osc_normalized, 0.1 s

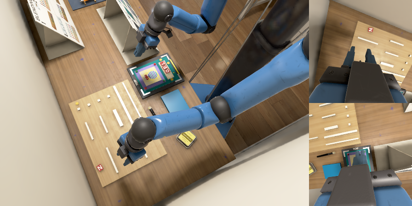R 438 -200 191, 47 0 -88, 1 -100 0, 2. L 674 178 158, 36 5 -93, 15 -99 0, 35. Base. Camera 686 328 1022, -23 -32 -92, -89 45 6

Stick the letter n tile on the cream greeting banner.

[0.000, 0.000, 0.000, 0.000, 0.000, 0.000, 0.87, 0.130, -0.030, 0.036, 0.002, -0.020, 0.018, 0.26, 0.000, 0.000, 0.000]
